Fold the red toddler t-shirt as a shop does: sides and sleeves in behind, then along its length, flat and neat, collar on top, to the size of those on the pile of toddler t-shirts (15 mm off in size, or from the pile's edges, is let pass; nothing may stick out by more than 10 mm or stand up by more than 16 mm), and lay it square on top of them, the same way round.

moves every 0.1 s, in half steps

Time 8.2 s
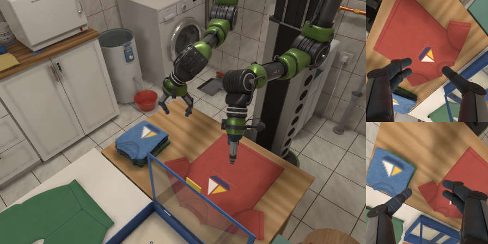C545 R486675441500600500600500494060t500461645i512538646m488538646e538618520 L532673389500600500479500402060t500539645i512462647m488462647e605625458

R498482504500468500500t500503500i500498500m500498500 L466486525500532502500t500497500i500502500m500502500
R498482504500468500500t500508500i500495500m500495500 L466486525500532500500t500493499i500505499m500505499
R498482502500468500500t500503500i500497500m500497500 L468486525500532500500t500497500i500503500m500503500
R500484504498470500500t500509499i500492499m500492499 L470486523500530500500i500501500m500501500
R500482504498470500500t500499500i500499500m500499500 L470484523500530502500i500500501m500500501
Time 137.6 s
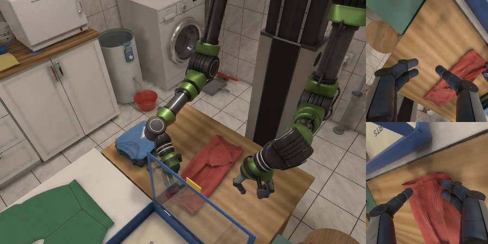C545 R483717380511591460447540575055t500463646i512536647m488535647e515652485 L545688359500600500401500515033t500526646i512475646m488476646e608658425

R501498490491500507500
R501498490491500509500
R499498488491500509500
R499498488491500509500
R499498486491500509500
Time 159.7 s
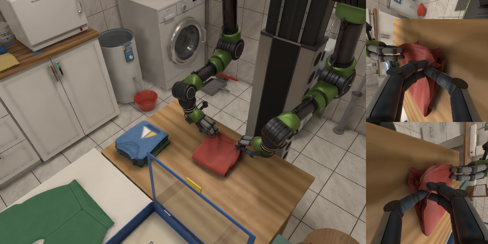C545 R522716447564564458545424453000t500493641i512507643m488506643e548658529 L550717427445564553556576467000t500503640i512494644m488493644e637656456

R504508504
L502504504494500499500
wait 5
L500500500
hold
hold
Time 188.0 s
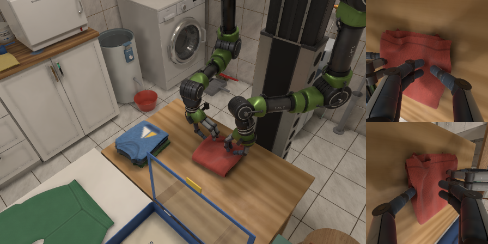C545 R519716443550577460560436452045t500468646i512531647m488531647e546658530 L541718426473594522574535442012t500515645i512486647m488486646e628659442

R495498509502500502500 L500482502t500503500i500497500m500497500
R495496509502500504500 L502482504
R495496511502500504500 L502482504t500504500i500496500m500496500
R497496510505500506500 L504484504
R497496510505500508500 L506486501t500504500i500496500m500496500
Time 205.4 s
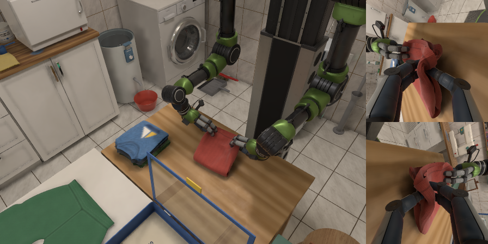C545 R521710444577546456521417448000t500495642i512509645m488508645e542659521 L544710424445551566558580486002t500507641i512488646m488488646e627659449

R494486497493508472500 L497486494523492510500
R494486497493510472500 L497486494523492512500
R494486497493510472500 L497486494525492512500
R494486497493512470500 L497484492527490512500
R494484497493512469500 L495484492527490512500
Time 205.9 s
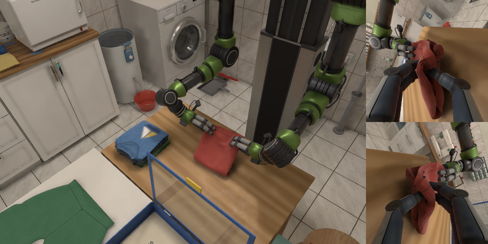C545 R520706443581526448497412452000t500495642i512509645m488508645e540660518 L543706423437533570551586506002t500507641i512488646m488488646e624659448

R494484497493514469500 L495484492527488510500
R493484495493514469500 L495484492529488509500
R493482495493514469500 L495482492529486509500
R491482495495516468500 L495482492529486509500
R491482495495518466500 L495482492529484509500
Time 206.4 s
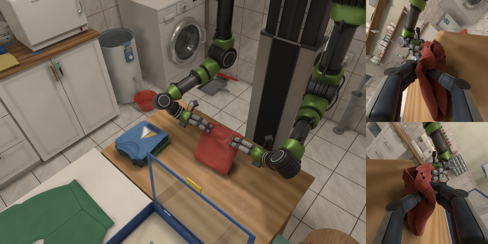C545 R518702441578504438471414458000t500495641i512509645m488508645e537660516 L541702421428512568543585530002t500507641i512488646m488488646e622659446

R493484493495518466500 L493482493531484509500
R493484491495518466500 L493482491531484509500
R493484491497520466500 L491482491531482507500
R491482491499522466500 L491482491533482507500
R491482491499522466500 L491480491533480505500
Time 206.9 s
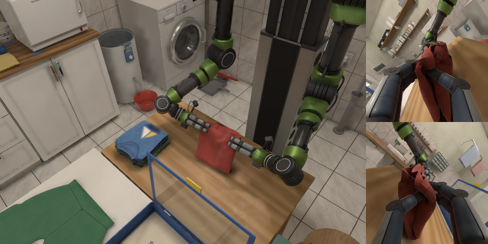C545 R515698438566483427443424467000t500495641i512509645m488508645e536660515 L539698418419492559532577555001t500506640i512488646m488488646e621659445

R491480491501522466500 L491480491533480505500
R489478493501522466500 L491478491532478503500t500481490
R489474493503524466500 L489478489532478501500
R487472491505524465500 L489476489534476501500
R487472489507524467500 L487474489534476499500m500522489
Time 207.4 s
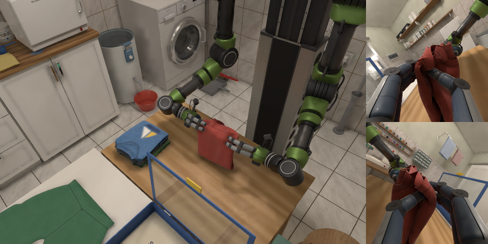C545 R512692436545470416421443478000t500495641i512509645m488508645e539660517 L536692415411478540520560577001t500506640i512487646m488488646e621659447

R485472489509524467500 L485472491534476497500
R485470489511524469500 L483470492534476495500i500523489
R483468492513524471500 L481470492534476495500
R481466492515524470500 L479468492533476493500
R479466494515524470500 L477466492533478491500
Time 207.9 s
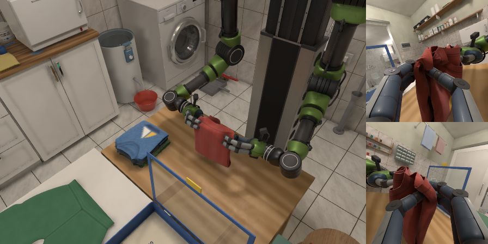C545 R507686433522471407407465489000t500496641i512509645m488509645e546659521 L531686413404476517507538592001t500505640i512487646m488488646e625658453

R479466494517522470500 L477464494531478489500
R478464498518522472500 L476464496531478487500
R474462502520520474500 L472462503529480483500
R469460509522520474500 L467462509529482483500
R461458516522520476500 L459460516528484481500
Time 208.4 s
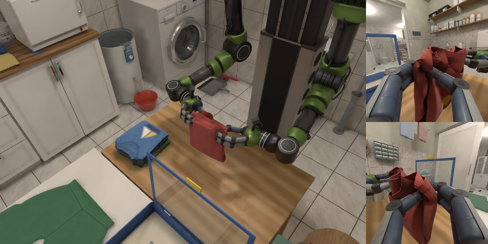C545 R501678433501484401401487501000t500496641i512509645m488509645e555657525 L524678412401486497495516599001t500505640i512487647m488488646e632657458

R456460520522518476500 L456460522526486481500i500523488
R452464527522518478500 L450462529526488481500m500523489
R449468531520518478500 L449468533524488482500
R449476535518518482500 L447474535521488484500
R449482537517516484500 L447482539517488484500
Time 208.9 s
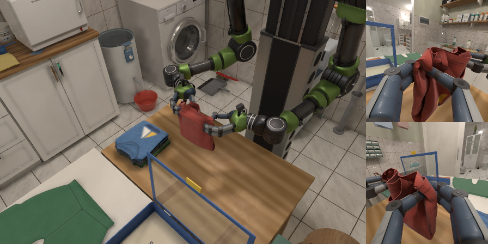C545 R489671439487501401401501513000t500496641i512509645m488509645e560656523 L512671418401502486486498599001t500505640i512487646m488488646e640655456

R451486539515514487500i500480490 L449486539515490487500
R451488539513514489500 L452490541513492489500
R453492538511514491500 L453492538511494491500
R455494538511512493500 L453494538509494491500
R457496536509512493500 L455494538507494491500
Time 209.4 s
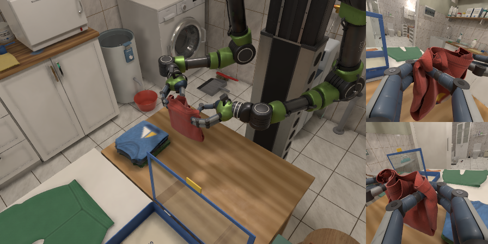C545 R479670448478513403403507523000t500496641i512508645m488509645e559657519 L501670427403512481480490597001t500505640i512487646m488488646e641656448

R459496536509510493500 L459496538505492491500
R461498534510510495500 L461498536505492491500
R465498533510508495500 L463498534505492493500
R467498531508508495500 L465498533505494493500
R469498531508506495500 L467500531503494494500
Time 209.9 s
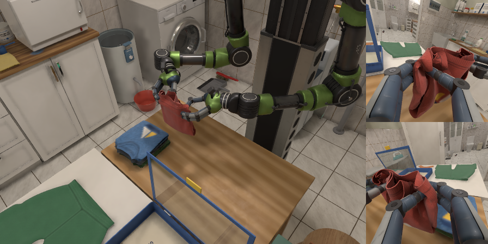C545 R470669455472520406405510530000t500496641i512508645m488509645e555658516 L493669434405518476474487596001t500505640i512487646m488488646e637658442

R471500529506506497500 L471500529503494494500
R472500527506506497500 L474502526503494494500
R482500518 L482500518
hold
hold
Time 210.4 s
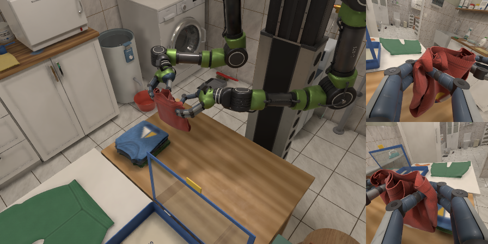C545 R465670459470523408406510533000t500496641i512508645m488509645e552658515 L488670438406522474470486594000t500505640i512487646m488488647e632658440

R502500502
hold
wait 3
R502498502 B500497500
B500487500
B500473500
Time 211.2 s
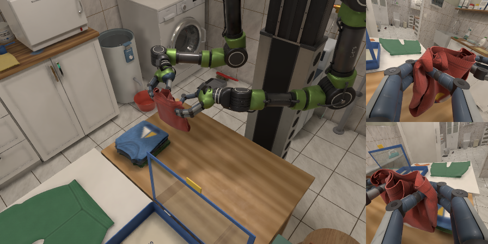C545 R465670460470524408406510533000t500496641i512508645m488509645e550658517 L487670439406522474470486594000t500505640i512487646m488488647e630658442

B500462500
B500459500
B500466500
B500481500
hold
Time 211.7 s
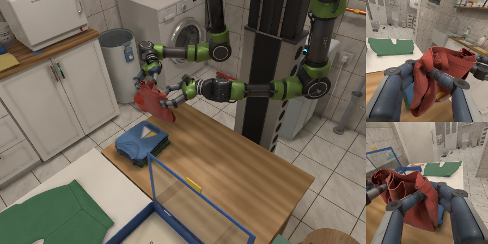C545 R449671475470523407406511533000t500496641i512508645m488509645e538658529 L471670454406523474470487595000t500505640i512487646m488488647e617659454

hold
hold
hold
hold
hold
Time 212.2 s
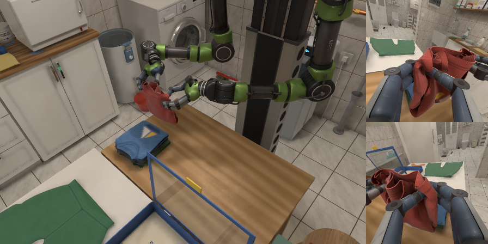C545 R452670472470524408406510533000t500496641i512508645m488509645e538658528 L474670451406522474470486594001t500505640i512487646m488488647e618658453

hold
hold
hold
hold
hold
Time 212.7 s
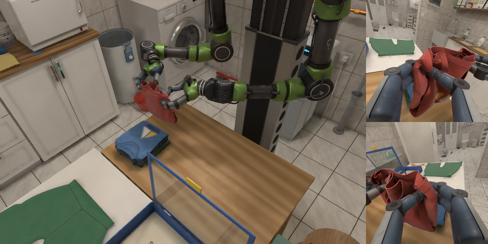C545 R451670472470523408406510533000t500496641i512508645m488509645e538658528 L474670451406522474470486594001t500505640i512487646m488488647e618658454

hold
R496504502 L496504502
R492508501502500500500 L494508501
R488510499 L490512499
R484514499504502498500 L488514499502500498500
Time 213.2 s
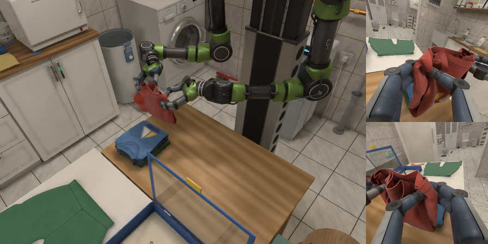C545 R450671472470524408406510533000t500496641i512508645m488509645e536659528 L473671452406522474470486594001t500505640i512487646m488488647e616659453

R480516498504502498500 L484516498504500496500
R478518496506502495500 L482518496506500495500
R477520492508502495500 L481522490507500493500
R479520488509502491500 L482522484509500491500
R478520484513500489500 L484520479513500489500
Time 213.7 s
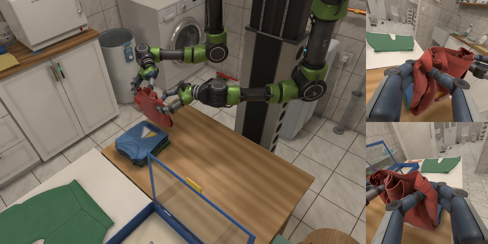C545 R445676471470529409407512535000t500496641i512508645m488509645e532659529 L468676450407527475470483594001t500505640i512487646m488488647e611659453

R478516482515500487500 L484518479515500487500
R480516480517500486500 L484518479517498484500
R480516480517500486500 L484516479517498484500
R480516480517500486500 L484516477519500484500
R480514480517500484500 L484516475517500486500i500523488
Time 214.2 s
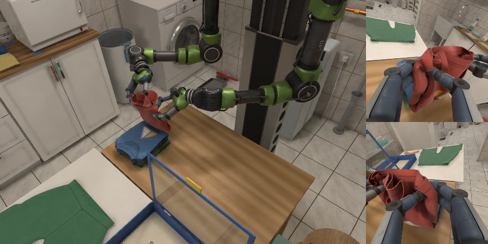C545 R440680466474543414409518536000t500496641i512508645m488509645e524660529 L464680445411540479468475591000t500505640i512488646m488488647e605660453

R482514480517498484500 L486516477517500486500
R482512480515498487500 L488514477517498486500
R484512481513498487500 L490512479515498487500
R486510483513498487500 L490510479513498489500t500481489
R489508485511496489500 L492510483513500491500
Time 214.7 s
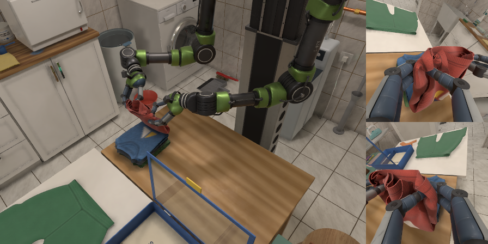C545 R436684462481555419410524537000t500496641i512508645m488509645e516659528 L460684441415550484465468588000t500505640i512488646m488488646e598660452

R491506487511496491500 L492508483511500491500
R491504489509498491500 L495506486509500493500
R493504491507498493500 L497504488507498493500
R497502494504498496500 L499504492506498495500
L502500496
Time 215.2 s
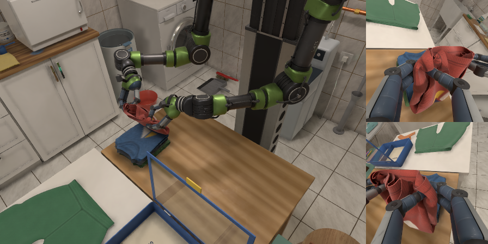C545 R434686459486561422411527537000t500496641i512508645m488509645e510659526 L458686438418556488463464585000t500505640i512488646m488488646e594659451

hold
hold
R500500500504500498500 L502500496504500498500
R496504496507500493500 L499504492508500495500
R493508491509500491500 L495506488511500491500
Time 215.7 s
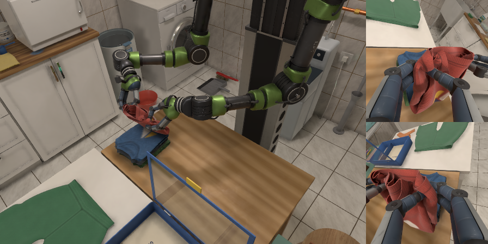C545 R433686458488563423412529537000t500496641i512508645m488509645e509659526 L458686437419558490462462584000t500505640i512488646m488488646e593659450

R491510489513500489500 L493510487513500489500
R489512487515498487500 L493512485515500487500
R489512485517498484500 L492514483517500486500
R487514485516498482500 L490518483519500484500
R486518483518498480500 L488518483521500484500
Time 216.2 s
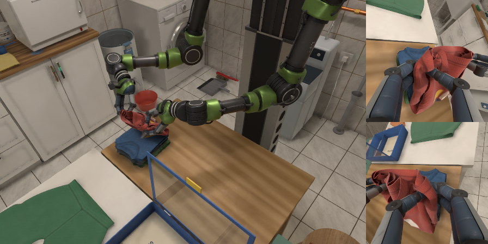C545 R431690455497572431415535539000t500496641i512508645m488509645e502657523 L455690434425567498458456579000t500505640i512488646m488488646e587658448

R486520483518498478500 L490520481522500482500
R486520483520498478500 L490522481524500482500
R486522483520498476500 L490522479524500482500
R486522483520496476500 L490524481526500481500
R489522485520496474500 L490524483524502482500
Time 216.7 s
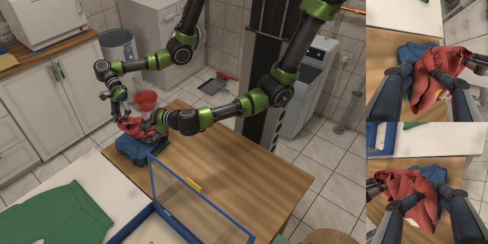C545 R427696451513581442421544543000t500496641i512508645m488509645e490653518 L452696430435575512452448571000t500505640i512488646m488488646e578656443

R489524485518496474500 L490524483524502482500
R489524487518498476500 L492524483524502482500
R489524487516498476500 L493524485523500484500
R491522489516498478500 L495524486523500484500
R493522489514498481500 L495522488521500486500
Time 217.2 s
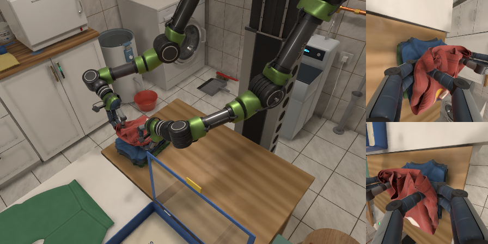C545 R425702448530583453429552547000t500496641i512508645m488509645e477646512 L450702427445579526446442561000t500505640i512488646m488488646e568652438

R493520491512500483500 L497522488519500488500
R495518492513500485500 L497520490517500488500
R495516494511500487500 L499518492513500491500
R498512496509500489500 L499512494511500493500
R500506498 L502508496
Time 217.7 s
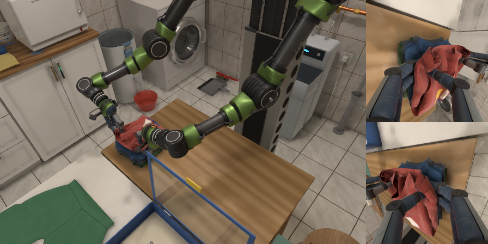C545 R424706446539583460435556551000t500496641i512508645m488509645e466638507 L448706426451580536442440555000t500505640i512488646m488488646e561648433

hold
hold
R504498502500500500500
hold
hold
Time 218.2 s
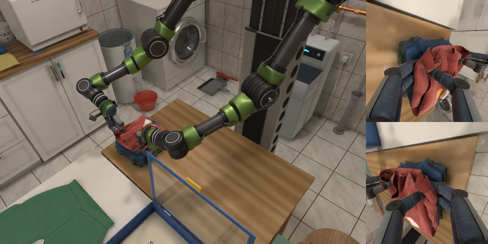C545 R424707446540583460435556552000t500496641i512508645m488509645e465637507 L449706426451580536442440555000t500505640i512488646m488488646e561647432

R502496500
hold
L504498500
R502498502 L504500500
R502500502 L504502500
R502502502 L504504500
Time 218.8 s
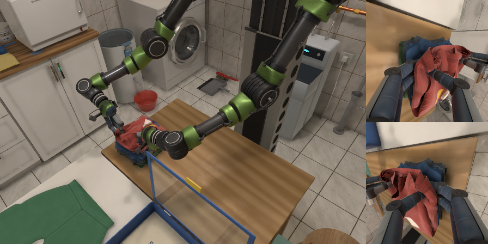C545 R424707446540583460435556552000t500496641i512508645m488509645e465636507 L449707426451580536442440555000t500505640i512488646m488488646e560647432

R502502502 L504504500500500498500t500481490i500522489
R498500504504500504500t500513493i500486493m500485493 L508502495495500494500t500487494i500517492m500516492
R493496507507500507500t500499500i500498498m500498498 L511500493493500491500t500502501i500504497m500504497
R493496509507500509500t500487504i500508501m500507501 L513498491491498489500t500511505i500496500m500495500
R495496507507500509500t500487504m500507501 L511498493491498489500t500513505i500494500m500494500
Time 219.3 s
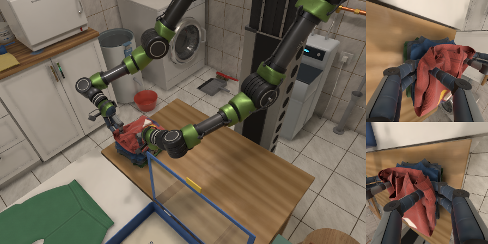C545 R422707447537585463433552553006t500488644i512512646m488512646e465637507 L450708424455583533438445557010t500513644i512487646m488486646e561647432

R499498506509500509500t500485504i500512502m500512502 L510498495489498489500t500513503i500492501m500491501
R500500504509502509500t500493502i500506501m500507501 L510500497489500489500t500507501m500495501
R498500504509502509500t500495500i500506500m500506500 L510500495489500487500t500504500i500495500m500494500
R497500506509500511500 L512500495489500487500t500502500i500496500m500492501
R495498509509500511500t500497500i500504500m500504500 L511500493489498487500t500503500i500494501m500490501
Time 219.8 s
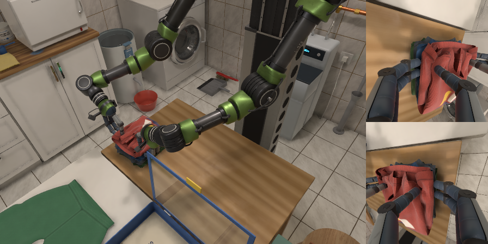C545 R421708449530590469430543557027t500477646i512522646m488521646e469640507 L452708423463590525434456560027t500523646i512478646m488480646e561648434

R493500511509500513500t500497500i500504500m500504500 L513500491489498487500t500503500m500490501
R493498511509502513500t500497500 L515498489489498487500t500503500i500497500m500495500
R491498511509502511500t500497500i500503500m500503500 L515496489489500487500t500503500i500498500m500499500
R493498511509500511500 L515496489489500487500m500501500
R493498511509500511500t500498500i500502500m500502500 L513496489491500489500i500498500
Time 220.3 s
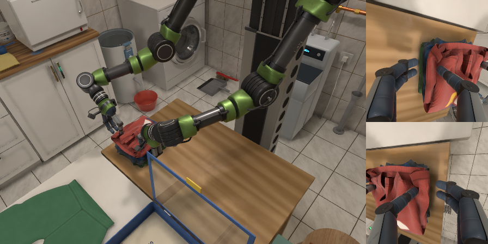C545 R418708451521594475427533560035t500473646i512526647m488526647e472642508 L454708420473595517429468563037t500528646i512474647m488473647e561648434

R493498511509500511500 L513498491491498491500
R495496509507500509500 L513498493493500493500
R497494508507500505500 L514496495495500494500
R499492508504500504500 L514492495496500496500
R499488508 L512488495498500496500
